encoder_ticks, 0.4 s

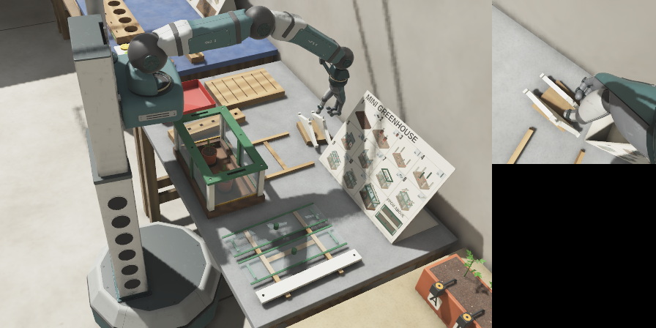R joints -1 75 50 56 3, 678 28 102, -60 2 -80, 80 -2 -60, 13, tips 15 37 125, 23 64 95, 5 65 100. Torso joints 768. Base. Camera -105 -1309 1233, 26 69 -68, 95 -31 5
2036,2897,2614,2680,2077,13,15,37,125,23,64,95,5,65,100,768,0,0,2048

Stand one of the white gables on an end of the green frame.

2036,2977,2535,2685,2078,13,15,36,125,23,64,95,5,65,100,768,0,0,2048
